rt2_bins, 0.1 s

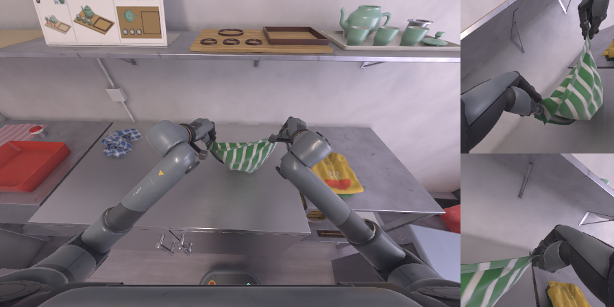R 571 -200 287, 47 11 -88, 84 -36 41, 0, tips 14 42 123, 24 50 125, 6 52 126, -13 47 121. L 546 74 284, 32 -12 -94, -85 39 -35, 0, tips 16 -39 125, 24 -54 126, 6 -53 126, -13 -48 121. Base. Head 0 49. Camera 128 0 685, 66 0 -75, 0 -100 0

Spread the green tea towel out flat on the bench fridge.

0 125 130 135 124 127 134 255 128 128 128 128 128 128 128 128 128 128 128 128 126 132 136 127 125 131 255 128 128 128 128 128 128 128 128 128 128 128 128 128 128 128 128 128
